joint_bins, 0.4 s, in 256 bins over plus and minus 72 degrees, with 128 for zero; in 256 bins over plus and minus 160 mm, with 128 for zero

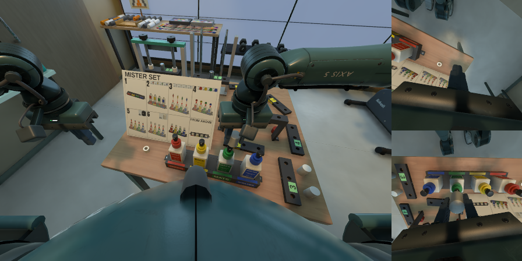R joints 103 39 -95 126 -81 86 -95, 342 -111 227, 1 1 -100, 0 100 1, 30. L joints 99 78 -91 130 -84 95 -127, 334 303 232, 1 0 -100, -1 100 0, 0. Torso joints 382. Base. Head 0 50. Camera 106 0 546, 64 0 -77, 0 -100 0

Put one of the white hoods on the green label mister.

122 127 122 132 114 123 133 60 128 128 128 128 128 128 128 0 128 128 128 128 128 128
